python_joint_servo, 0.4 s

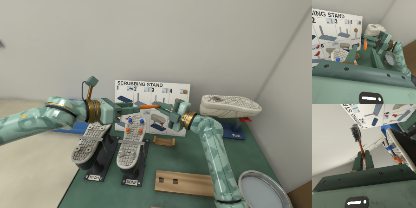R joints 26 -7 -15 95 78 -59 77, 551 57 1079, 51 86 -3, -35 18 -92, 9. L joints 56 66 -58 132 58 -36 53, 476 143 1125, 65 -67 -37, -64 -74 22, 40. Torso joints 380. Base. Head 8 39. Camera 136 12 1428, 77 11 -63, 14 -99 0
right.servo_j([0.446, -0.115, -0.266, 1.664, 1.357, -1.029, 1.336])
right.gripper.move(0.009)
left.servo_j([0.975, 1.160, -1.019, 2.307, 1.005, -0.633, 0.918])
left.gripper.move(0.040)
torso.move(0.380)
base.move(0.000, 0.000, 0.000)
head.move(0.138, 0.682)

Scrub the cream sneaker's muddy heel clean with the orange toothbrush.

right.servo_j([0.446, -0.115, -0.267, 1.667, 1.356, -1.030, 1.338])
right.gripper.move(0.000)
left.servo_j([1.009, 0.983, -1.076, 2.171, 0.964, -0.653, 0.950])
